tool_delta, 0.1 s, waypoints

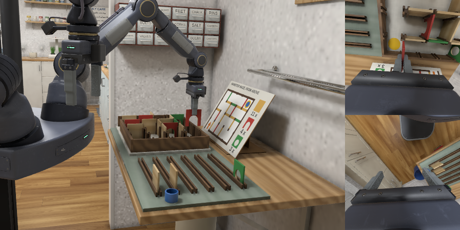R -193 140 774, 0 100 0, 22 0 98, 110. L 105 321 1464, 0 100 0, -27 0 96, 5. Base. Camera 1265, 1 22 97, 100 -4 0

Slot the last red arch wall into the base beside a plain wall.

R500500500500500500500 L499500527500500500495 B500500500
